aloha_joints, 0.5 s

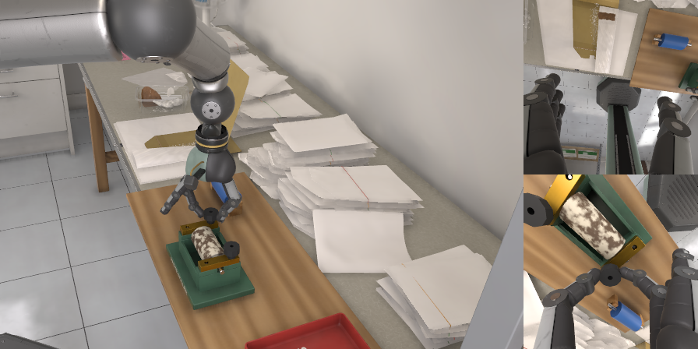R joints 106 37 -127 102 -62 7 17, 519 -240 112, -1 -1 -100, -72 70 0, 23, tips 0 -22 145, 23 86 142, 0 19 146, -23 85 142. L joints 129 22 -123 98 -69 33 -109, 543 133 321, 0 0 -100, 0 -100 0, 126, tips 0 76 145, 23 -74 147, 0 -74 147, -23 -74 147. Torso joints 728. Base. Camera 175 -1005 726, 43 73 -53, 88 -47 6
[2.245, 0.388, -2.139, 1.707, -1.208, 0.571, -1.897, 1.00, 0.000, 0.076, 0.145, 0.023, -0.074, 0.147, 0.000, -0.074, 0.147, -0.023, -0.074, 0.147, 1.847, 0.654, -2.213, 1.785, -1.081, 0.120, 0.291, 0.18, 0.000, -0.022, 0.145, 0.023, 0.086, 0.142, 0.000, 0.019, 0.146, -0.023, 0.085, 0.142, 0.728, 0.000, 0.000, 0.000]

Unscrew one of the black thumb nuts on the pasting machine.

[2.247, 0.390, -2.139, 1.708, -1.210, 0.573, -1.898, 1.00, 0.000, 0.076, 0.145, 0.023, -0.074, 0.147, 0.000, -0.074, 0.147, -0.023, -0.074, 0.147, 1.857, 0.645, -2.223, 1.787, -1.074, 0.127, -0.815, 0.07, 0.000, -0.011, 0.142, 0.023, 0.079, 0.144, 0.000, 0.004, 0.140, -0.023, 0.077, 0.145, 0.727, 0.000, 0.000, 0.001]
